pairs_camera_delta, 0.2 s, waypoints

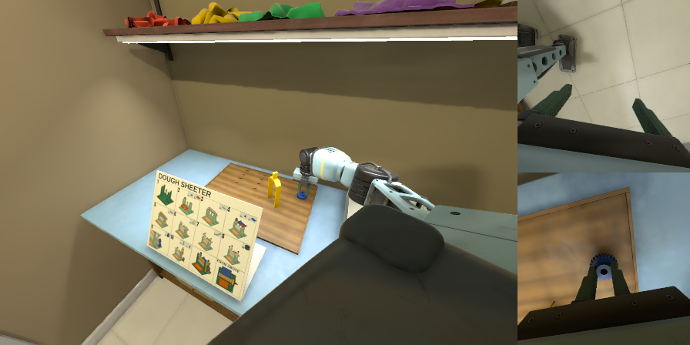R 220 97 860, 0 81 59, 91 25 -34, 25. L -258 998 380, 1 81 59, -83 33 -44, 110. Base. Camera 1446, 0 -81 -59

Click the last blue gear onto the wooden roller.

R: position x=-1 y=-13 z=-14 rotation rx=-1.0 ry=-3.3 rz=+1.9 grip=-25 | L: position x=+0 y=+0 z=+0 | base forward=+0 left=+0 turn_left=+0.0
